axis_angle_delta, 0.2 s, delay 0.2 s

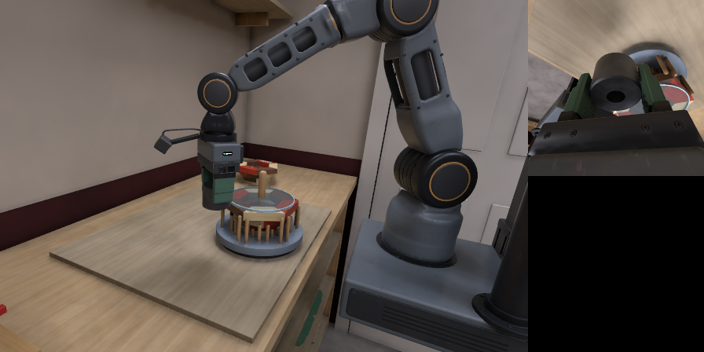R 447 186 170, 0 0 -100, 79 -61 0, 54. Base. Camera 149 664 373, 37 -88 -29, -91 -40 7

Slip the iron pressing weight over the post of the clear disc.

position: -2.2 -7.7 4.9; rotation: -0.98 0.02 -0.17 0.1; gripper: 4.4
base: 0.0 0.0 0.0
